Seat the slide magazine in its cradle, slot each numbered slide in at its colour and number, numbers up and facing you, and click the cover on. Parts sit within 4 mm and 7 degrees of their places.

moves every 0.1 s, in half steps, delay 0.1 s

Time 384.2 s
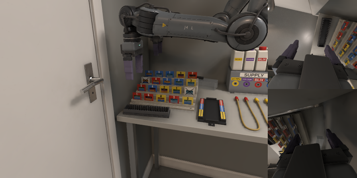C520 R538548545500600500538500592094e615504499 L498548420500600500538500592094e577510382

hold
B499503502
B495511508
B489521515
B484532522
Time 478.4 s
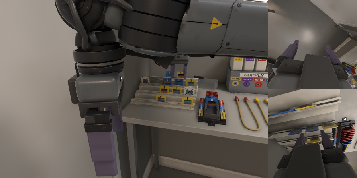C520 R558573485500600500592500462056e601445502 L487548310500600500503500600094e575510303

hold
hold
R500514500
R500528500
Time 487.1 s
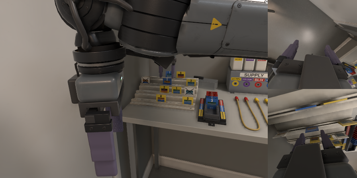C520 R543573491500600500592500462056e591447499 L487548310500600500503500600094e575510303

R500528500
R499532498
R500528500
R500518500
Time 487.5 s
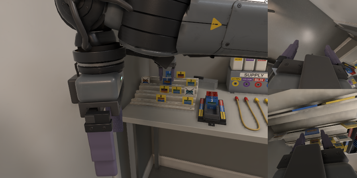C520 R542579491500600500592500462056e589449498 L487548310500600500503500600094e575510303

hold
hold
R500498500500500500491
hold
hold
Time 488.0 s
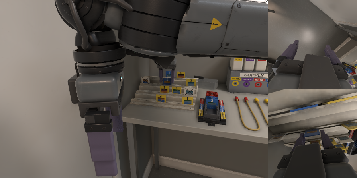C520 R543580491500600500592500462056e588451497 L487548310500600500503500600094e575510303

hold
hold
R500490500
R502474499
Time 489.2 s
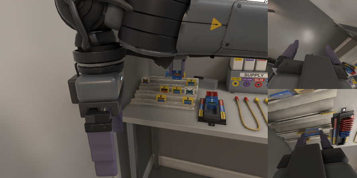C520 R554566473500600500592501462049e599444502 L487548310500600500503500600094e575510303

R554514415
R557514416
R555514416e469520490
R554514415
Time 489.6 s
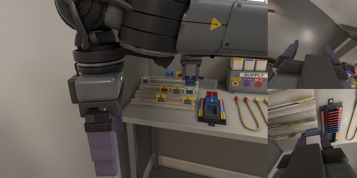C520 R566569454500600500592500462049e597448500 L487548310500600500503500600094e575510303

R552516415
R552524422
R540542439
R526556459
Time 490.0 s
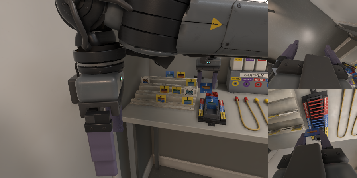C520 R578573436500600500592500462049e588456496 L487548310500600500503500600094e575510303

R514548480
R504532494
hold
R498504501
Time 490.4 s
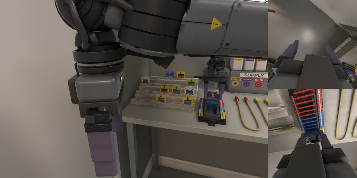C520 R582583430500600500592500462049e583464491 L487548310500600500503500600094e575510303

hold
hold
R500502500
R501504502
R501512502
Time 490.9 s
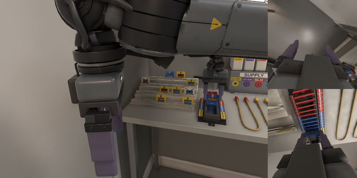C520 R582584430500600500592500462049e583465491 L487548310500600500503500600094e575510303

R500518500
R499524498
R500524500
R500520500
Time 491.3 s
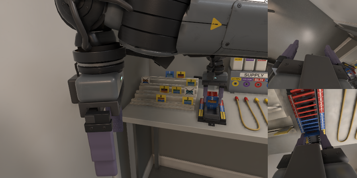C520 R582587430500600500592500462049e582467490 L487548310500600500503500600094e575510303

R500512500
R500506500
hold
hold
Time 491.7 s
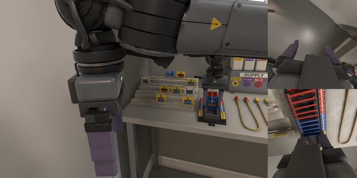C520 R582590430500600500592500462049e581468489 L487548310500600500503500600094e575510303

hold
R500502500500500500507
hold
hold
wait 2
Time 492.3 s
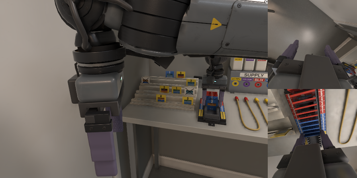C520 R582591430500600500592500462056e581468489 L487548310500600500503500600094e575510303

R500492500
R500480500
R499458503
R498436505
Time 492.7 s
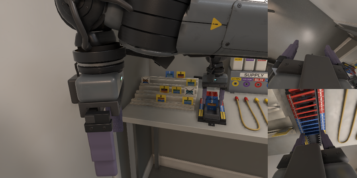C520 R582587430500600500592500462056e582467489 L487548310500600500503500600094e575510303

R492424520
R483424542
R473442567
R467466584
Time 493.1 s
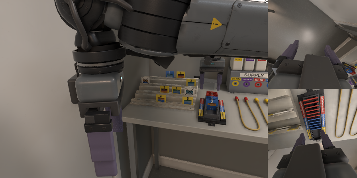C520 R579571437499600500592500462056e589456496 L487548310500600500503500600094e575510303

R463482592
R462488595
R462490595
R459492593
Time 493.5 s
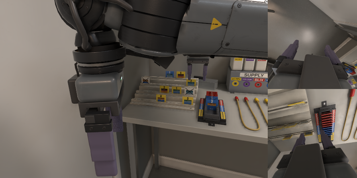C520 R571567457500600500592500462056e601446502 L487548310500600500503500600094e575510303

R461492593
R462490595
R462490595
R461490593
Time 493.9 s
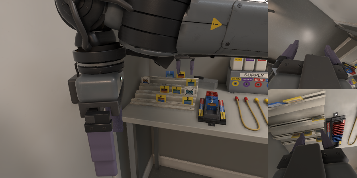C520 R562565478500600500592500462056e607441503 L487548310500600500503500600094e575510303

R459490593
R462490595
R464498588
R468508577
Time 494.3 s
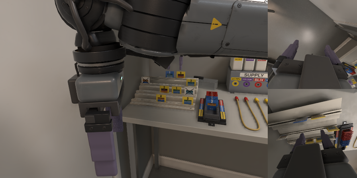C520 R554563499500600500592500462056e607440503 L487548310500600500503500600094e575510303

R479518552e471508496
R490522525e471506496
R496518506e484506497
hold
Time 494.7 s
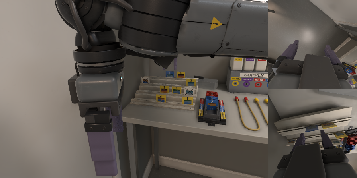C520 R550567509500600500592500462056e601442502 L487548310500600500503500600094e575510303

hold
hold
R500502500
R500514500
R500526500
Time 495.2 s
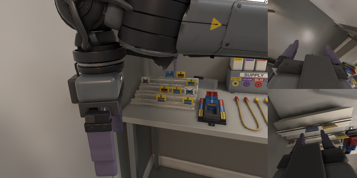C520 R550568509500600500592500462056e600443502 L487548310500600500503500600094e575510303

R500532500
R498530501
R500518500
hold
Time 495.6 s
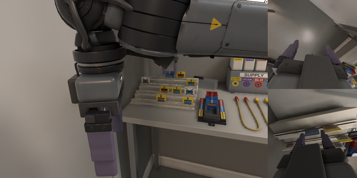C520 R550574509500600500592500462056e596446501 L487548310500600500503500600094e575510303

hold
R498498501500500500490
hold
hold
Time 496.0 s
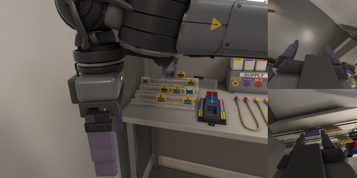C520 R549574509500600500592500462056e596446501 L487548310500600500503500600094e575510303

hold
hold
hold
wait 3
R500488500
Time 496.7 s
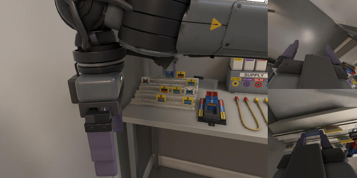C520 R549574509500600500592500462049e596446500 L487548310500600500503500600094e575510303

R501472497
R504448492
R509434478
R520444450
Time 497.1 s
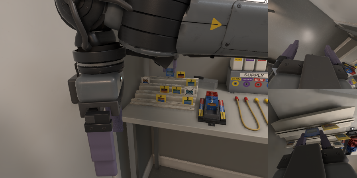C520 R550568508500600500592500462049e600443502 L487548310500600500503500600094e575510303

R531468421
R536494404
R539510401
R537516404
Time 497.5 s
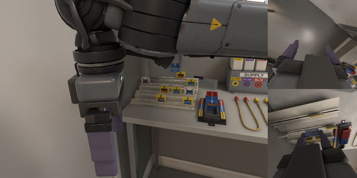C520 R556560492500600500592500462049e609439503 L487548310500600500503500600094e575510303

R537516404
R537516402
R537516402
R537516404
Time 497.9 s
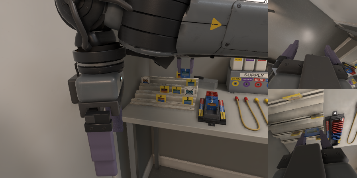C520 R564563471500600500592500462049e607441503 L487548310500600500503500600094e575510303

R537516404e454526489
R539516401e447530487
R536516404e439538479
R538524405
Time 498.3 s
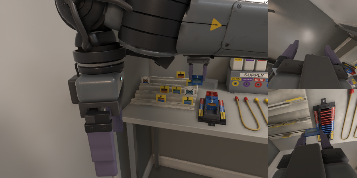C520 R572567449500600500592500462049e597447501 L487548310500600500503500600094e575510303

R534532411
R526550431
R517564458
R508554480
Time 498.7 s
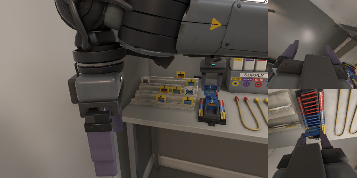C520 R580575430500600500592500462049e583460493 L487548310500600500503500600094e575510303

R502534493
R500516500
hold
hold
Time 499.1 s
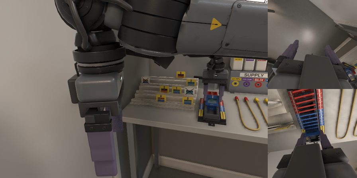C520 R581583427500600500592500462049e580466489 L487548310500600500503500600094e575510303

hold
R498502501
R500506500
R500512500
R501518502
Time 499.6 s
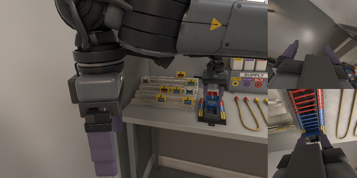C520 R581584427500600500592500462049e580466489 L487548310500600500503500600094e575510303

R500522500
R500524500
R500520500
R500512500
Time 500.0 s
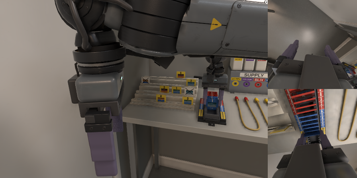C520 R581589428500600500592500462049e579469488 L487548310500600500503500600094e575510303

R500506500
hold
hold
R500502500500500500507
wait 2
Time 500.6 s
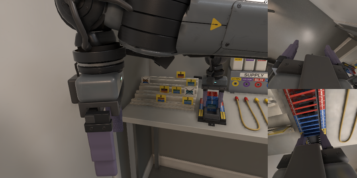C520 R581590428500600500592500462049e579470487 L487548310500600500503500600094e575510303

hold
hold
hold
R500492500
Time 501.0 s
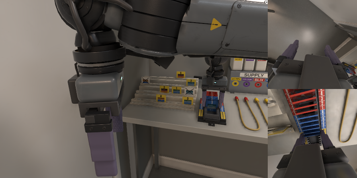C520 R581591428500600500592500462056e579470487 L487548310500600500503500600094e575510303

R500480500
R501460502
R499436504
R493422522
